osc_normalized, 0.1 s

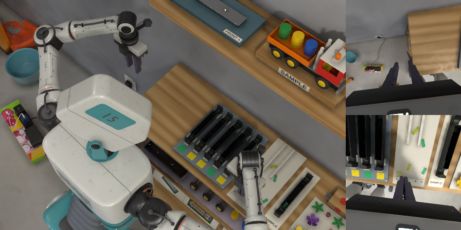R 369 -336 44, 1 0 -100, 1 -100 0, 4. L 438 281 132, 0 0 -100, 3 -100 0, 35. Base. Camera -254 -656 1734, 35 37 -86, 70 -71 -2

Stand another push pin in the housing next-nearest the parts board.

[-0.001, 0.000, 0.049, 0.000, 0.000, 0.000, 0.91, 0.000, 0.000, 0.000, 0.000, 0.000, 0.000, 0.46, 0.000, 0.000, 0.000]
